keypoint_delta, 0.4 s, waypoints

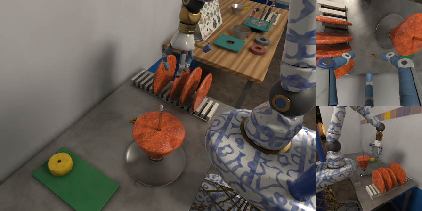R 105 468 666, -10 98 -15, -82 -17 -55, 65, tips 0 -47 147, 32 18 147, -32 19 147. Base. Camera 767, 5 71 70, 100 -7 0

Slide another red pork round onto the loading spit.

R518487559488493479519511552t500519500i489494500m513493500
